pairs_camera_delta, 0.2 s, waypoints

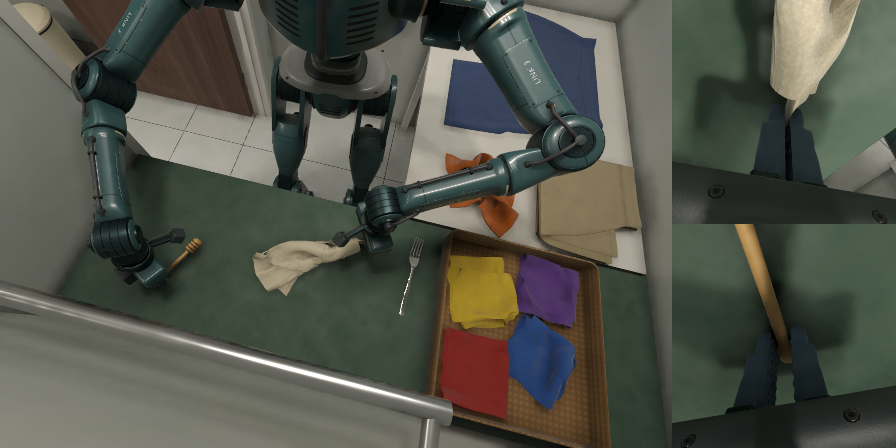R -415 126 716, -16 48 86, 76 62 -21, 13. L 78 41 752, -4 35 94, -26 -91 33, 2. Base. Camera 1530, 5 -36 -93

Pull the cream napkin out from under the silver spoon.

R: position x=+0 y=+0 z=-1 rotation rx=-2.7 ry=-1.9 rz=+0.6 grip=+8 | L: rotation rx=+0.0 ry=-0.1 rz=-0.2 grip=-2 | base forward=+0 left=+0 turn_left=+0.0
